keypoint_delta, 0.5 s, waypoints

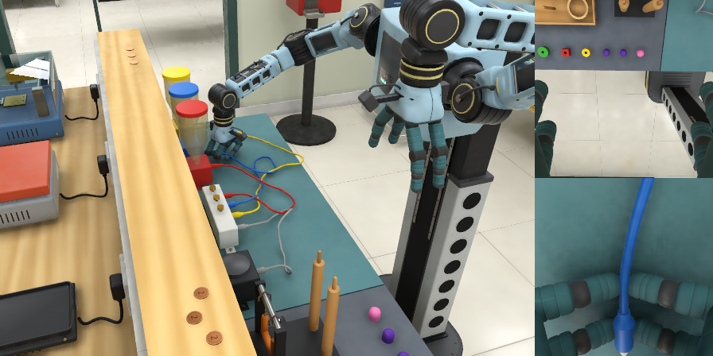R -130 899 1392, -1 100 0, -62 -1 -78, 1, tips 19 -8 108, 19 9 108, -19 12 107, -19 -12 107. L 218 433 676, 0 100 0, -32 0 95, 112, tips 19 66 131, 19 -66 131, -19 -66 131, -19 66 131. Base. Camera 1690, 0 57 82, 100 -1 0

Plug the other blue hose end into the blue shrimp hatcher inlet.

R507476515482499501501499502t500515486i500478478m500479480r500521478 L500500500 B500500500
